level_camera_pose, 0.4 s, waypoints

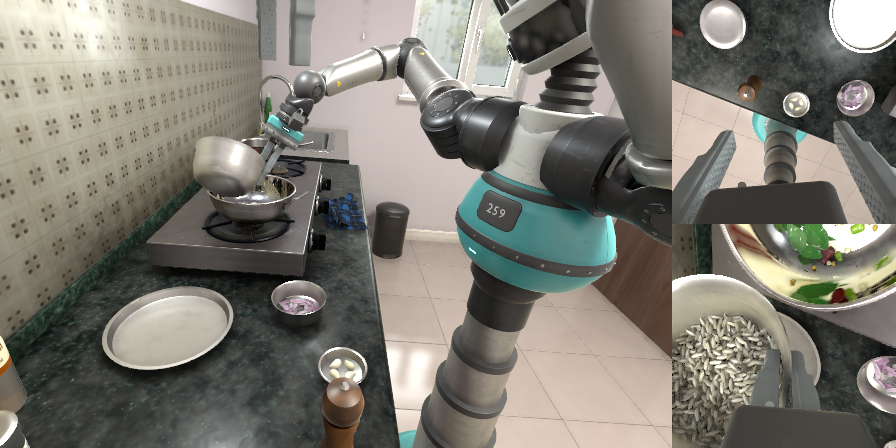R -158 269 756, -47 85 -23, 87 49 6, 6. L -51 2 376, 0 100 0, -46 0 89, 80. Camera 529, 3 44 90, 100 -8 0
R460567439453585477587549506006 L487500344500600500454500589080

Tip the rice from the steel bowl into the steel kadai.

R459566446451581468587544478000
